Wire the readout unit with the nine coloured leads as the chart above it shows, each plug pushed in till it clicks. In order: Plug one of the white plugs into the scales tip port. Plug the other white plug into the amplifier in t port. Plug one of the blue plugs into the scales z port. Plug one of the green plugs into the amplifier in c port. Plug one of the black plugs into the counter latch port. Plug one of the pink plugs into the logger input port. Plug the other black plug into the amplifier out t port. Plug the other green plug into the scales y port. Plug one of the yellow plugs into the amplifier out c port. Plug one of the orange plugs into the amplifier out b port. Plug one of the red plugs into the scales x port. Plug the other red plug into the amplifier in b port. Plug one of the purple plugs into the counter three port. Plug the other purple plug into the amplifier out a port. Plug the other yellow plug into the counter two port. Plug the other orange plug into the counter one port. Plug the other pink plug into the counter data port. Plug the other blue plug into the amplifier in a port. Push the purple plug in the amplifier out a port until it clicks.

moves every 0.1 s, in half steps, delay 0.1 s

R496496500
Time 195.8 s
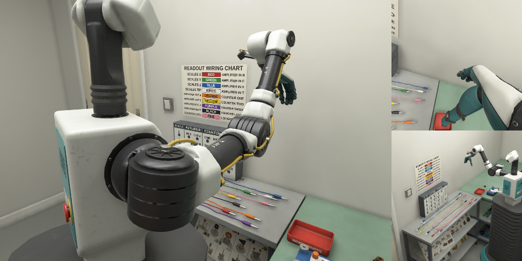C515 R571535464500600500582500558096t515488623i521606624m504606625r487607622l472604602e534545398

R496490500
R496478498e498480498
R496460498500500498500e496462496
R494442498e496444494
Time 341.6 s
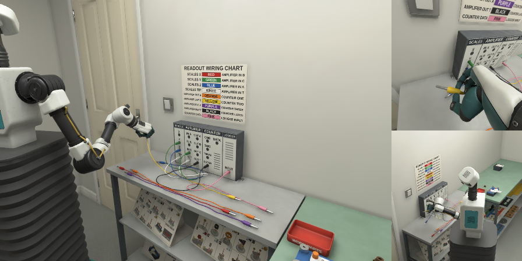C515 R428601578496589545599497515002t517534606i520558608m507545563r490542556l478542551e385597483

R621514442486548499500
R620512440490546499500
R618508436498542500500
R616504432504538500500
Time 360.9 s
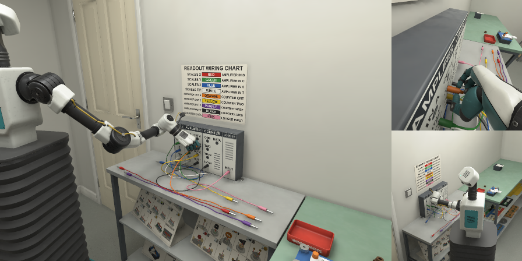C515 R496615560532588535574500433007t516532606i518563607m507544563r491543556l478541551e411579497

R478448471m500500506r500499504
R463436462500498500500m500500505l500500502
R447428457498496500500r500500502l500500502
R423436459492490501500
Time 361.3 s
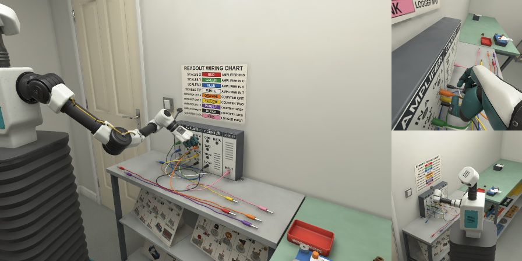C515 R492607555532588536574500433012t517528606i517566607m507543572r491540561l478539556e415577487

R398454469486482499500r500500502
R378476478482476499500r500500502l501500502
R369490486480474499500
R365496491478472499500r499500502
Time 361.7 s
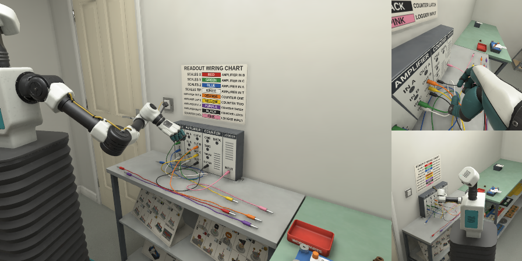C515 R474597548530590532581494441012t518528606i517566607m507543574r491540564l478539558e419571471

R365500493478470499500l500500501
R367502495480468501500
R373506496482464503500r500500501
R384510501485458509500
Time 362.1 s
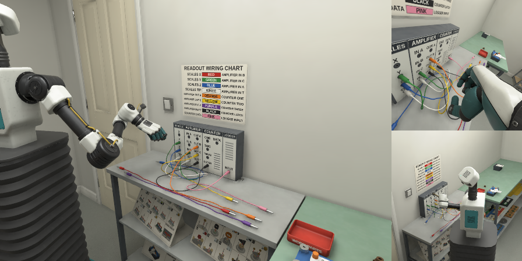C515 R447597546525594525591487460012t518528606i517566607m507543574r490540566l479539559e404585469

R394516507487452517500
R400518510489450523500
R405520512492448525500
R407520514494448524500
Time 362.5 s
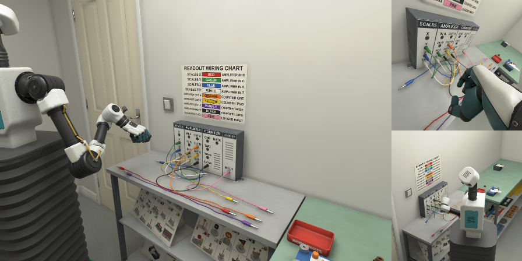C515 R425601546508597521599494492012t518528606i517566607m507543574r490540566l479539559e385596469

R409522516494448524500
R417530519497450522500
R431542522503450520500
R450556527511452515500
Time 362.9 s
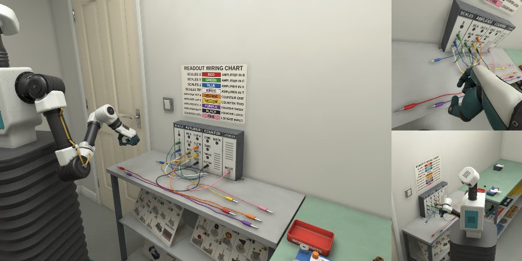C515 R407606548486598516596510527012t518528606i517566607m507543574r490540566l479539559e374599468

R470570532519456511500
R480580533525458508500
R486582535526460506500
R486584535528460506500
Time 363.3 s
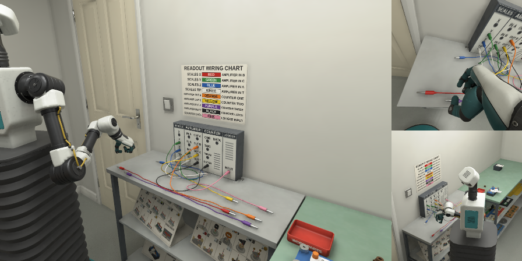C515 R399619554472594519581513557012t518528606i517566607m507543574r490540566l479539559e377595456

R488584537528460506500
R492566529522470505500
R499534516512484501500
R500508506
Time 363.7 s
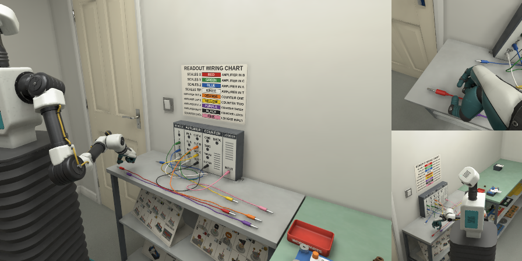C515 R396635561462589526562504578012t518528606i517566607m507543574r490540566l479539559e379593451

R500500502502500500500
hold
hold
hold
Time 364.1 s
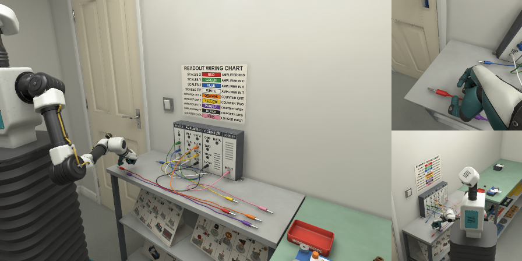C515 R396637562461588527561502579012t518528606i517566607m507543574r490540566l479539559e380592451

hold
hold
R498500504
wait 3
R481524517498496500500t500502500i500498500
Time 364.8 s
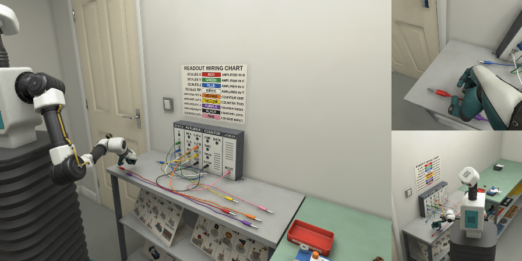C515 R396637562461588527561502579012t518528606i517566607m507543574r490540566l479539559e380593451

R462548533498492500500t500507498i501493498m500500498r500500498l500500498
R460552533498492500500t500503499i500497499m499500500r500500499l501500500
R473540522500494500500t501508497i502493497m500500498r500500497l500500498
R489530509t500497501i500503501m500500502r500500501l500500501
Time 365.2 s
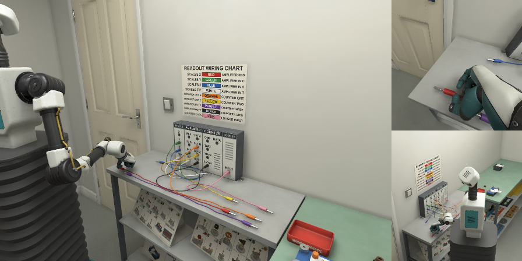C515 R390644566460588525558503582005t518532605i518561606m506543573r490540565l479539558e370598458

R496522502i499503502l500500501
R500514500t499495502
Rt500498501
R498502500
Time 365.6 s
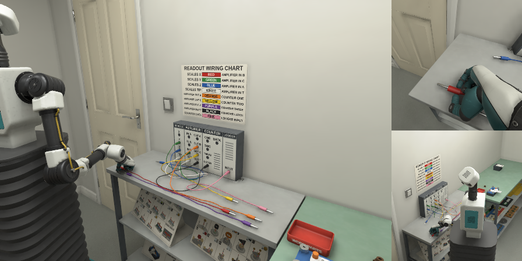C515 R389649567460588525557503582008t518530606i518562607m506543574r490540566l479539559e368599460

Ri499503501
hold
Ri499503502
Rt500501500i500502502
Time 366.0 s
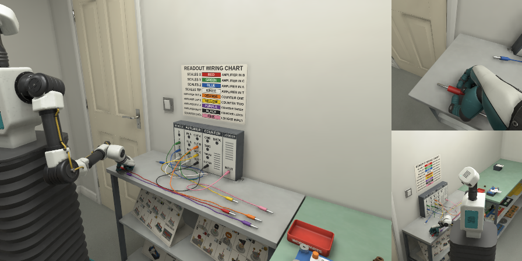C515 R389649567460588525557502582008t518530606i518563607m507543574r490540566l479539559e368599460

Rt500505500i500497501
Ri500496501
Rt500504500
Ri501496500
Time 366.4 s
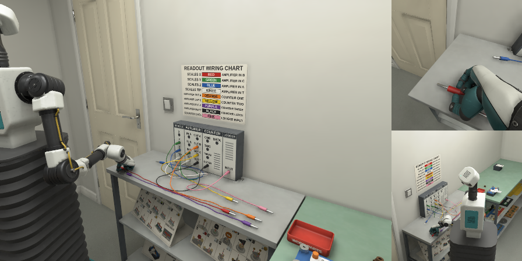C515 R389649568460588525557502582004t518533606i518561607m506543574r490540566l479539559e368599460

Rt500500499i500498499m500500499
Rt500504498i501495498m500500497r500500498l500500498
Rt501508496i502491496r500500497l501500497
Rt501509496m500500497
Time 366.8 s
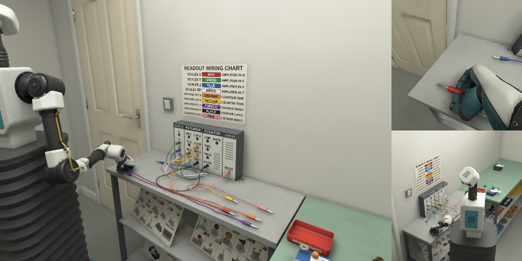C515 R389649568460588525557502582003t518534606i518559607m507543573r490540566l479539559e368599460

Rm500500497r500500497l501501497
Rm500500497r500500497
R498492500i500492496m500500497l500500498
R500480502m500500497r500500497l500500498
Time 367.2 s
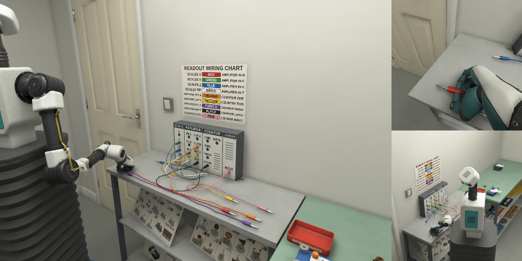C515 R389649567460588525557503582001t518535606i520558607m507543569r490540562l479540555e368599460

R510462503500504500500t500507497i500493497m500500497l500500498
R524444504500510500500t500504498i501496498m500500497r500501497l500501498
R544424505500516500500t500503499i500497499m500500497l500501498
R563406508500522498500m500501498
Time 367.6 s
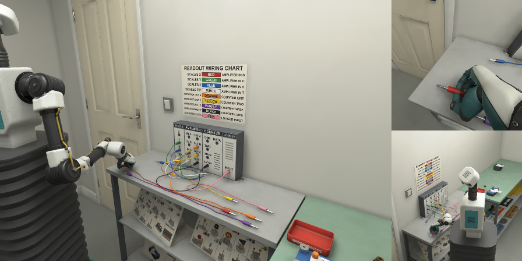C515 R391643568461588526559503581002t517534606i518558607m507543566r490540559l479540553e371598459

R577394511498526498500r500501499l500501499
R581390513498530500500t501504498i501496498r500502499
R581392513500530500500
R579394511500530500500t501506497i501495497
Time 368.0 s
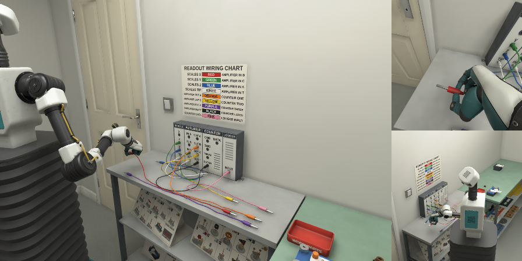C515 R406623570466588532572503569003t517534606i518558608m507544564r490542557l478541551e390591458

R579404509500534498500t501504498i501496498m500501499r499501499
R574422503500542498500
R570448497500548498500t501505498
R566468494500554498500t500504498
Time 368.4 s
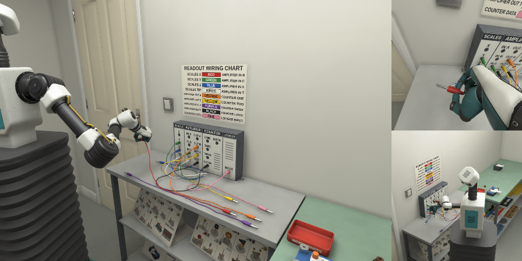C515 R423605571475589539587503549003t518534606i519558607m507545563r490543556l478542551e411577460

R566482492500560498500t500505498i500495498
R566488492500562498500t501506497i501494497
R566490492500560498500t501507497i501493497
R566490492500560498500t501508496i501493496
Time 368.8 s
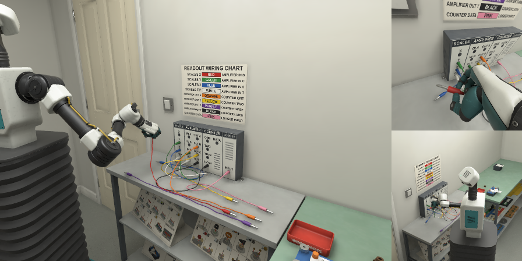C515 R438600570493589546599502512003t517534606i518558607m507545563r490543556l478542551e409581467

R566492492500560498500t501509496i501492496
R564494494500562498500
R560502500498560500500
R555514512498556500500t501509496
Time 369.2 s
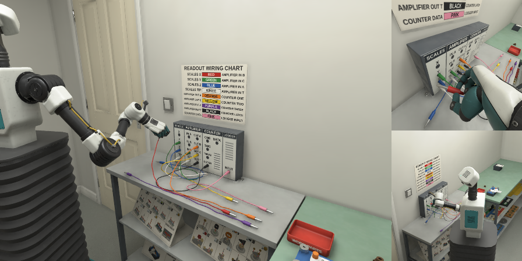C515 R453598568513588545596501470002t518534606i518558607m507545563r490543556l478542551e404586481

R544524523498544498500
R532526530500530498500
R518518525500516498500
R507508512t501508497
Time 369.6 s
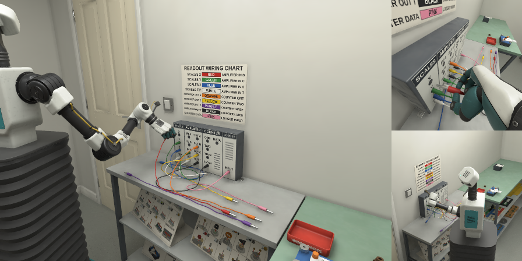C515 R463602571527588538582501442002t517535606i518558607m507545563r490543556l478542551e398588499

Rt501505498i501495498
R496498498500500500500t501504499i501496499
Ri501496498
R498496502500502500500m500500501
